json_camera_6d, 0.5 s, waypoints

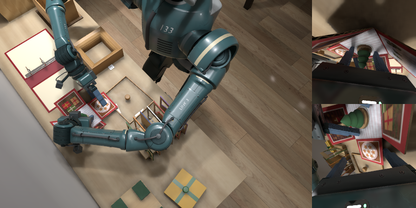R -229 -18 1037, 45 75 48, -50 -23 84, 110. L -287 54 1031, 2 -18 98, -100 -3 2, 56. Base. Camera 993, -1 -41 -91
{"right": {"position": [-0.229, -0.018, 1.037], "rotation": [-0.738, 0.617, -0.274, -0.500, -0.226, 0.836], "gripper": 0.110}, "left": {"position": [-0.287, 0.054, 1.031], "rotation": [-0.029, 0.983, 0.183, -0.999, -0.033, 0.018], "gripper": 0.056}, "base": [0.000, 0.000, 0.000]}

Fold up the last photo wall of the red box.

{"right": {"position": [-0.224, -0.025, 1.019], "rotation": [-0.776, 0.546, -0.315, -0.500, -0.229, 0.835], "gripper": 0.110}, "left": {"position": [-0.287, 0.056, 1.034], "rotation": [-0.028, 0.983, 0.182, -0.999, -0.032, 0.019], "gripper": 0.056}, "base": [0.000, 0.000, 0.000]}
